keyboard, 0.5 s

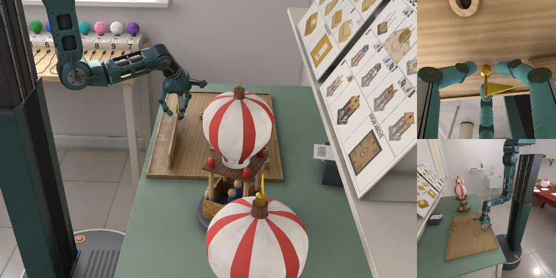R -101 802 1403, 0 100 1, -64 0 -77, 31, tips 0 -24 152, 20 12 152, -21 12 152. Base. Camera 838, 0 54 84, 100 -1 0

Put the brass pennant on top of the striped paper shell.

> f8 w1 x22 thumb 0 8 -2 index -8 -5 -3 middle 9 -5 -2
